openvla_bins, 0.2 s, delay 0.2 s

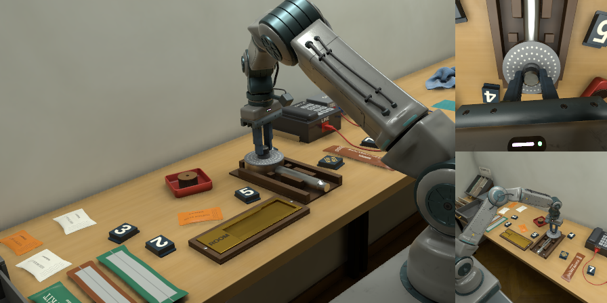R 94 -10 1322, 8 92 38, -67 33 -66, 27. Camera 571, -8 -92 -38

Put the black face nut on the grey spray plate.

130 126 128 128 130 129 51
